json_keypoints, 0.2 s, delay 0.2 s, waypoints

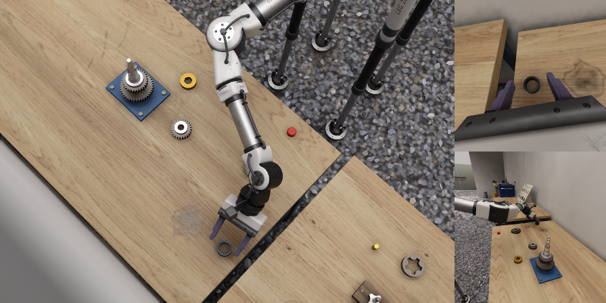R 924 245 53, 73 12 -67, 17 -99 0, 66. Base. Camera 1119 390 1528, -24 -20 -95, -69 72 2
{"arm": {"points": [836.6, 230.6, 134.1, 916.7, 287.8, 53.0, 931.1, 202.7, 53.2]}, "base": [0.0, 0.0, 0.000]}

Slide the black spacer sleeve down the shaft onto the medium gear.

{"arm": {"points": [842.2, 233.2, 102.0, 925.6, 271.7, 21.1, 933.7, 224.1, 21.2]}}
